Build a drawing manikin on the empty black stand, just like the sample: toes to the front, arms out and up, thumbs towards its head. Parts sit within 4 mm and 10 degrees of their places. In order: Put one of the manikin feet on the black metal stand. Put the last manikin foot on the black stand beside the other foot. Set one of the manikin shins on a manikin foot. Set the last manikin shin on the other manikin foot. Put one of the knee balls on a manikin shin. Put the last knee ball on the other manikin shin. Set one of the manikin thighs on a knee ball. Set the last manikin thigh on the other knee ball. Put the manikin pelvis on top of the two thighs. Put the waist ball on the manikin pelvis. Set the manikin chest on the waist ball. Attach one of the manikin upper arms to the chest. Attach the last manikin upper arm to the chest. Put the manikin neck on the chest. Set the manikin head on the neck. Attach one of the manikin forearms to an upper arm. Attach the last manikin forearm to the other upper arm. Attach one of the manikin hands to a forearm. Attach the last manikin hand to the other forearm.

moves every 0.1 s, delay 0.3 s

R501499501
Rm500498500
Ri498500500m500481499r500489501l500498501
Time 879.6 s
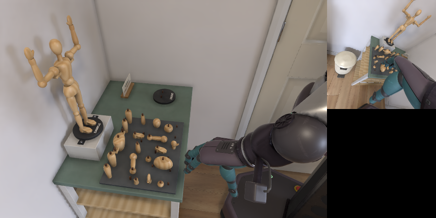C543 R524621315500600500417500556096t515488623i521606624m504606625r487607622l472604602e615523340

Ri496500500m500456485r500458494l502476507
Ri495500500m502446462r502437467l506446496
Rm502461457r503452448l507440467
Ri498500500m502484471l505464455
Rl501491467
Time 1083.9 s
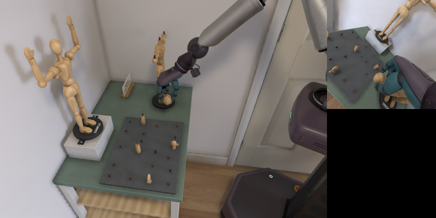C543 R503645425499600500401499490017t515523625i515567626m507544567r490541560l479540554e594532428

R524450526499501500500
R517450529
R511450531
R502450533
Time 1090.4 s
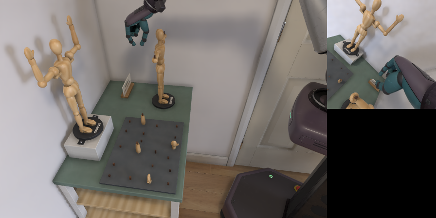C543 R473599445497600508400497499006t516531623i516559625m506544572r490540564l479539558e586533419

R503556477505505499500t500500501i499504501
R504556480505505499500
R504557483505504499500
R504558486505504499500
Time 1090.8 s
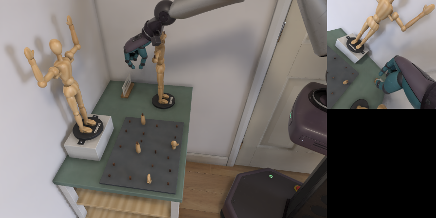C543 R472619434499599515400499505006t515531624i516560625m506544574r490540565l479539559e581533411

R504558489505505499500
R504555492504505499500
R503549495504504500500
R502539498503502500500
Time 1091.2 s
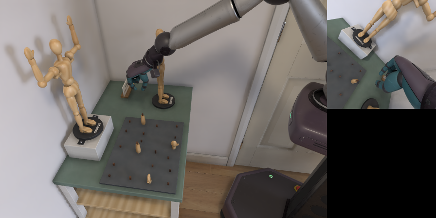C543 R473640428502598521401500511007t515531625i515563626m506544574r490540566l479539559e572539400

R502528499502501500500
R501514500
R501505500
R501500500
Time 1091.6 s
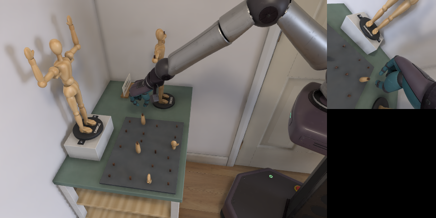C543 R474658426504597525401500516007t515531625i515563626m506544574r490540566l479539559e563549390

hold
hold
R501505500
R501511500
R501516500
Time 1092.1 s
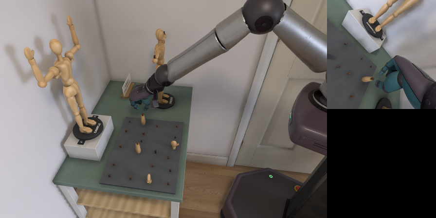C543 R474662426504597526401500516007t515531625i515563626m506544574r490540566l479539559e561551388

R501517500
R502514500
R502510500
hold
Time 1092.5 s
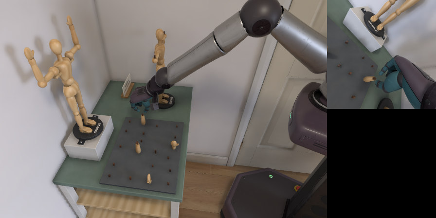C543 R474666426504596526401500516007t515531625i515563626m506544574r490540566l479539559e560554388

hold
hold
Rt500506500i501494500
hold
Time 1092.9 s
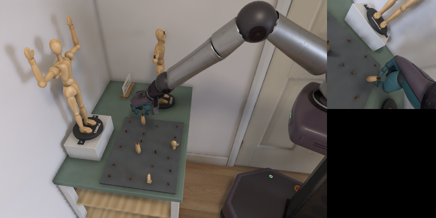C543 R474670426504597526401500516007t515531625i515563626m506544574r490540566l479539559e558557388

Rt500506500i501494500
Rt500506500i501494500
Rt500505500i501494500
Rt500503498i500496498
Rt501506497i501493497m500500497r500500498l500500498
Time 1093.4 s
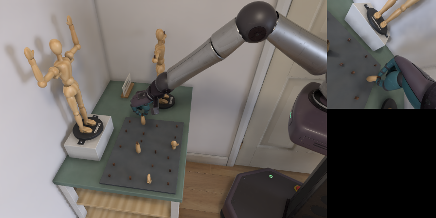C543 R474670426504597526401500516000t515537625i516557626m506544574r490540566l479539559e558557388

Rt501507497i501494497r500500497
R501498500t501509498i501493498m500500497r500500497l501500497
R501495500m500500497r500500497
R501491500i501492498m500500497r500500497l501501498
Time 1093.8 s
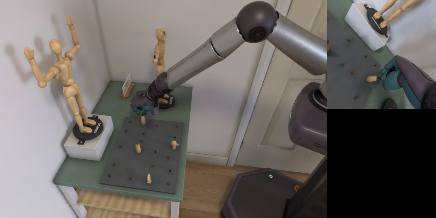C543 R474670426504597526401500516000t515537625i516555626m506544573r490540565l479539559e558557388

R501485500
R501481501m500500498r500501498l500501498
R501477501
R502477500
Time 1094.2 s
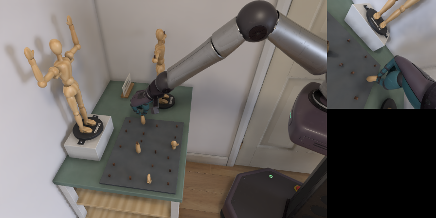C543 R474669426504597526401500516000t515539625i516556626m506544569r490540561l479540556e558556388

R501483499
hold
R501497500
hold
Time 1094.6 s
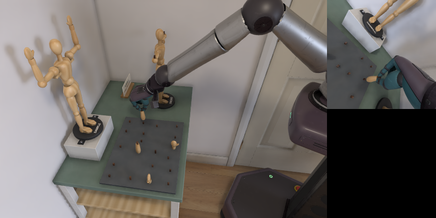C543 R474662426504597526401500516000t515538625i516555626m506544567r490541559l479541554e561551388

hold
hold
R501489501
R501478502
R500462505
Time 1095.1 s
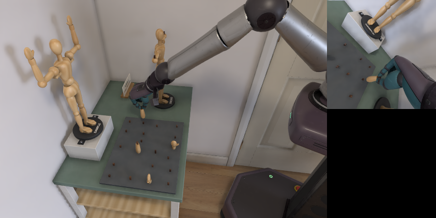C543 R474660426504597526401500516000t515538625i516555626m506544567r490541559l479541554e562550389

R500452509
R499445515500501501500
R499443520
R499443525
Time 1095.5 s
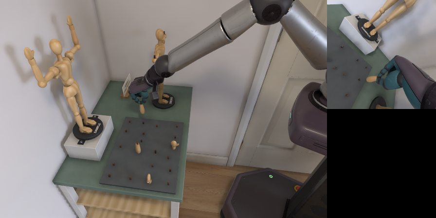C543 R474651427504596526401500516000t515538625i516555626m506544567r490541559l479541554e564546390

R500445530499501501500
R501447534
R503449537
R505451540500500501500
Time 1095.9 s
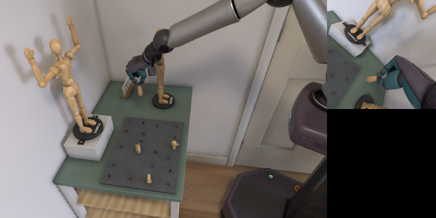C543 R473631434504597526401499517000t515538625i516555626m506544567r490541559l479541554e572537395

R508454542
R511456545500500501500
R513459546500501501500
R516461547
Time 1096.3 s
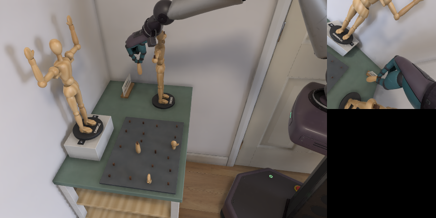C543 R474613448503597525402498518000t515538625i516555626m506544567r490541559l479541554e578533404

R519463547500501501500
R523466548
R527469548500500502500
R531473548
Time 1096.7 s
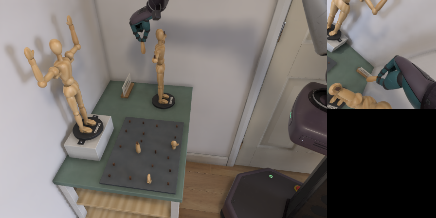C543 R478598464502597525402497518000t515538625i516555626m506544567r490541559l479541554e584532413

R534476546
R536482542500501501500
R535489537
R529498527
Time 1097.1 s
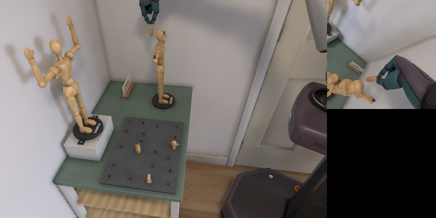C543 R487587482500597525402496519000t515538625i516555626m506544567r490541559l479541554e590531420

R520504517
R511505507
R505502502
hold
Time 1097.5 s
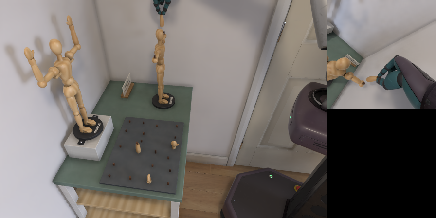C543 R499584494500597525402495519000t515538625i516555626m506544567r490541559l479541554e597529426

hold
R501504500
R501508500500500501500
R501511500
R501510500
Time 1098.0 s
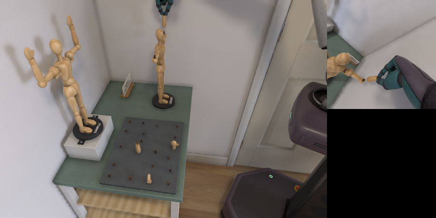C543 R500585496500597525402495519000t515538625i516555626m506544567r490541559l479541554e599529427

R501508500
R502507499
R502506499
R501505500
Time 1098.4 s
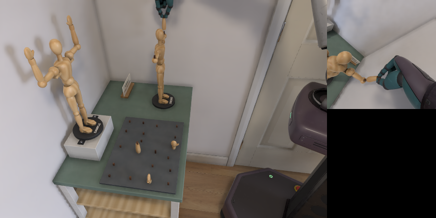C543 R500589496499597525402494519000t515538625i516555626m506544567r490541559l479541554e599529427

R501503500
hold
hold
hold
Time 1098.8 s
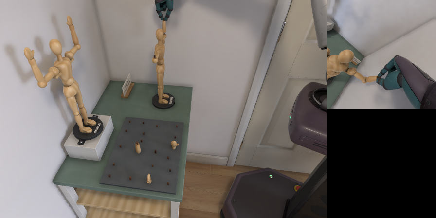C543 R500592496499597525402494519000t515538625i516555626m506544567r490541559l479541554e599530428

R501502500
R501504500
R501505499500499500500
R501504499500498500500t500505498i501493498
R502502500500498500500t500502499i500498499
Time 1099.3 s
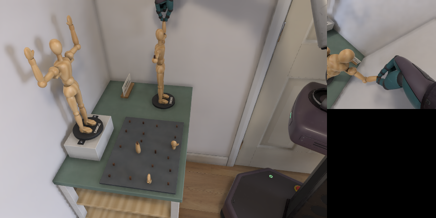C543 R500592496499597525402494519000t515538625i516555626m506544567r490541559l479541554e599530428

Rt500499500i500501500
Rt500497500i499504500
R500499499t500495500i499505500
Rt500492499i499508499m500500502r500500502l500500502
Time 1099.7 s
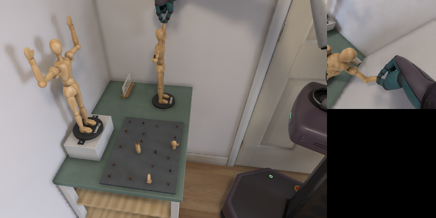C543 R500594496499597525402494518000t515538625i516555626m506544567r490541559l479541554e599530429

Rt500495500i499505500
Rt500498500m500500502
Rm500500502r500500502l500500502
Rm500500502
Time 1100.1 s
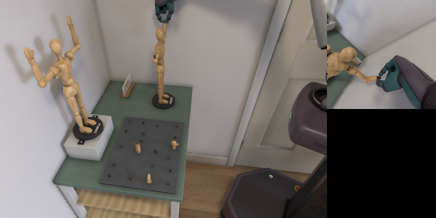C543 R500594496499597525402494517005t515533625i515561626m506544568r490541560l479541554e599530429

Ri500499499m500500502r500500502l500500502
Rm500500502r500500502
Rm500500502r500500502
Rm500500502l500499501
Rm500500502r500499501
R502495499r500499501
R502491499l501499501
R501486499
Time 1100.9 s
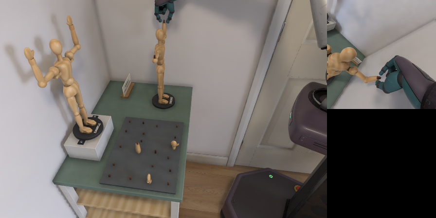C543 R500594496499597525402494517008t515530625i515563625m507544573r490541565l478540558e599530429

R501482499
R499475493
R497470484499500500500
R493473468498500500500
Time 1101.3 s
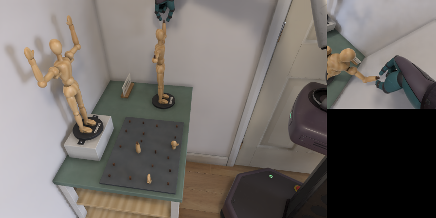C543 R500592496499597525402494517008t515530625i515563625m507544574r490540566l479539560e599530428

R489483454497500500500
R486494444497500500500
R485504441497499500500
R485511441497499500500
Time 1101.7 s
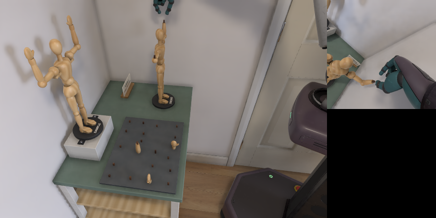C543 R499583490499597524402494517008t515530625i515563625m507544574r490540566l479539560e599527425

R486515443497500500500
R486518444497500500500
R487521445497500499500
R487523445497500500500
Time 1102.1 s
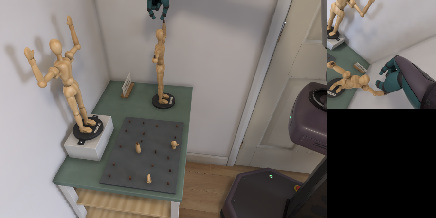C543 R493583470499598521402495517008t515530625i515563625m507544574r490540566l479539560e599523415

R487525447497500500500
R488527447496500500500
R488529449
R488531450497499500500
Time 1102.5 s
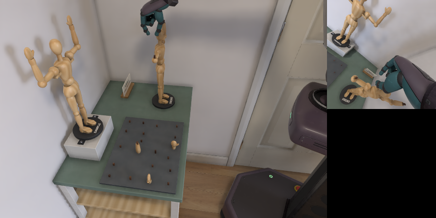C543 R488590449499599517402496517008t515530625i515563625m507544574r490540566l479539560e597521407

R488532451497499500500
R489535452496500500500
R489536453497500500500
R489538455497500500500
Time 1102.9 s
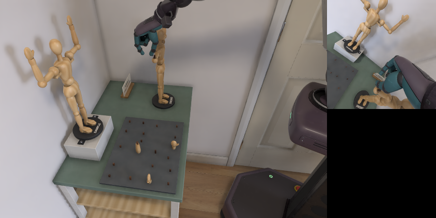C543 R483601430499599513402497517008t515530625i515563625m507544574r490540566l479539560e592521401

R489540456497500500500
R490542458497500500500
R491545461497500500500
R492547464497500500500
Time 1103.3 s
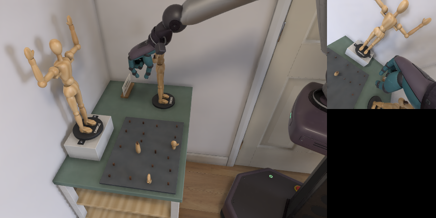C543 R478614413500600509401498517008t515530625i515563625m507544574r490540566l479539560e585525394

R493549467497500500500
R494552471497500500500
R495553475497499500500
R496552482497499501500
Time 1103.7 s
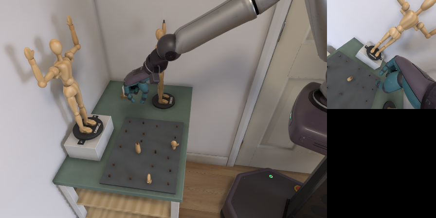C543 R474631398500600505401499517008t515530625i515563625m507544574r490540566l479539560e577531387

R498548487497500501500
R500538493
R501527496
R501514499
